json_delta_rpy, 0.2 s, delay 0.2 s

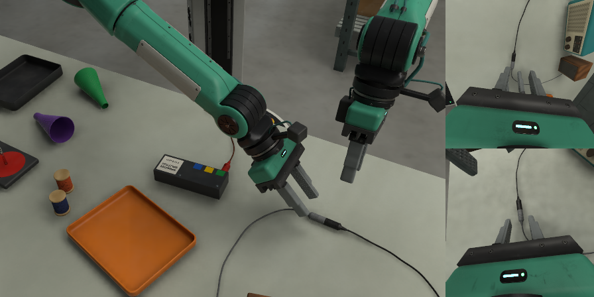R 792 -6 38, 44 51 -74, 76 -65 0, 38. L 818 51 138, 24 -18 -95, 73 -62 30, 42. Camera 1297 -265 683, -71 15 -69, 20 98 0

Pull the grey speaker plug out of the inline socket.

{"right": {"position": {"x": 4.5, "y": 3.9, "z": -6.2}, "rotation": {"roll": 0.0, "pitch": 0.2, "yaw": 0.1}, "grip": 0.27}}
